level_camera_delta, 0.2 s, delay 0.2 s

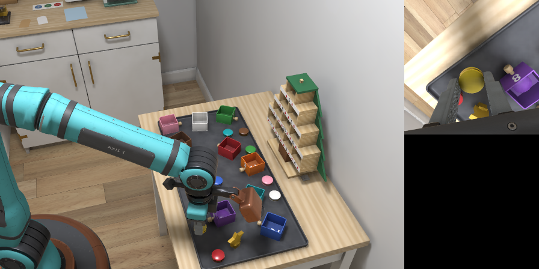R -13 972 691, 0 100 0, 16 0 99, 34. Camera 1050, -1 68 73, 100 1 0

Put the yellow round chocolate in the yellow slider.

R494467586501498507497
